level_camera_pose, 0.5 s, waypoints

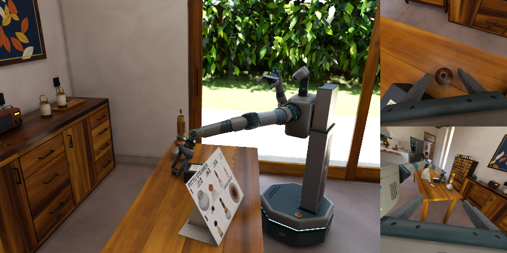R 629 514 2476, -62 26 -74, -78 -12 62, 128. L -95 864 1616, -47 86 -19, -37 0 93, 92. Base. Camera 890, 0 34 94, 100 1 0
R657628869438526426422488562128 L476716654453586481463500593092 B500500500

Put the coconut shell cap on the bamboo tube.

R657629869438526426422488562128 L476716654452586480462500592052
